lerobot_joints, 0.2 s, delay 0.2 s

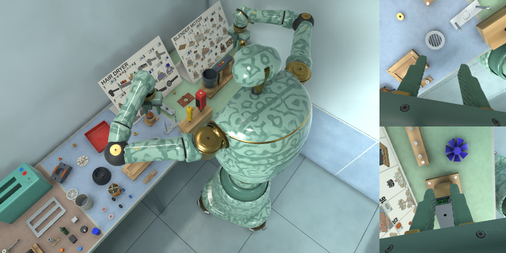R joints 108 61 -100 99 -119 106 -96, 496 -348 976, 0 0 -100, -99 -17 0, 22. L joints 109 65 -85 123 144 -123 62, 400 280 1047, 0 0 -100, -66 -75 0, 46. Torso joints 296. Base. Camera -239 529 2029, 41 -29 -86, -63 -78 -4
{"right_j1.pos": 107.9, "right_j2.pos": 61.1, "right_j3.pos": -100.1, "right_j4.pos": 99.0, "right_j5.pos": -119.2, "right_j6.pos": 105.6, "right_j7.pos": -95.7, "right_grip.pos": 20, "left_j1.pos": 108.7, "left_j2.pos": 64.5, "left_j3.pos": -85.2, "left_j4.pos": 123.4, "left_j5.pos": 143.9, "left_j6.pos": -123.0, "left_j7.pos": 61.5, "left_grip.pos": 42, "t1.pos": 296.2, "forward.pos": 0.0, "left.pos": 0.0, "turn_left.pos": 0.0}

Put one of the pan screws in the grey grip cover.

{"right_j1.pos": 102.9, "right_j2.pos": 57.0, "right_j3.pos": -101.4, "right_j4.pos": 75.5, "right_j5.pos": -116.3, "right_j6.pos": 99.7, "right_j7.pos": -113.0, "right_grip.pos": 20, "left_j1.pos": 108.7, "left_j2.pos": 64.5, "left_j3.pos": -85.2, "left_j4.pos": 123.3, "left_j5.pos": 143.9, "left_j6.pos": -123.0, "left_j7.pos": 61.6, "left_grip.pos": 42, "t1.pos": 296.1, "forward.pos": 0.0, "left.pos": 0.0, "turn_left.pos": 0.0}
